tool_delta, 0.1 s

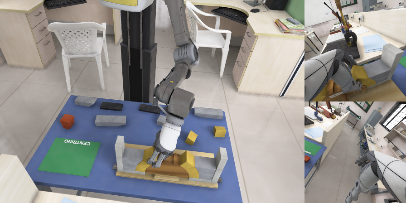R -647 304 985, 0 100 0, -39 0 -92, 104, tips 9 -10 133, 25 112 135, 7 113 135, -11 113 131. L 30 683 477, -35 94 4, 9 -1 100, 44, tips 13 -20 134, 26 -79 136, 7 -80 135, -11 -47 60. Base. Camera 799, 3 66 75, 100 -4 0

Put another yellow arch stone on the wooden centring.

R500500500 L500500500500500500503t500501499i500498500m500498500r500501500 B500500500
